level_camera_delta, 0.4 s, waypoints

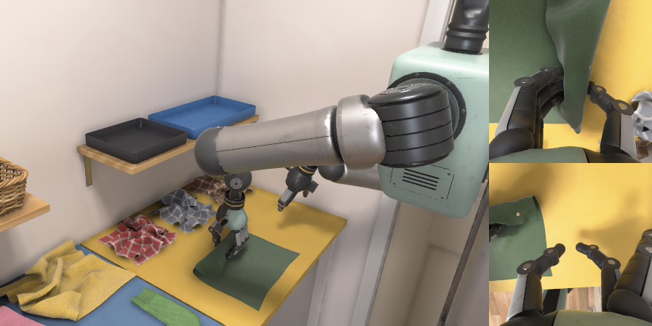R 179 645 1148, -29 94 19, 55 0 84, 16, tips 0 -18 145, 23 103 129, 0 16 146, -23 103 129. L 7 722 1009, -6 100 4, -88 -7 47, 29, tips 0 32 145, 23 -17 147, 0 -15 147, -23 -14 147. Base. Camera 1549, 3 41 91, 100 -8 0

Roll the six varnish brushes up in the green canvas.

R500500500500500500501t500499500i500501500m500500500r500500500 L503498498510501518484t500493499i500502499m500504499r500504499 B500500500
